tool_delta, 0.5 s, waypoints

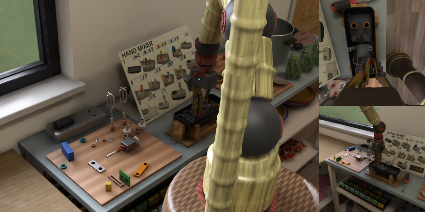R 193 925 1384, 0 100 0, 70 0 -72, 13. Base. Camera 1038, 2 55 84, 100 -5 0

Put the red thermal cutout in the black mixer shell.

R500500500500500500515 B500500500
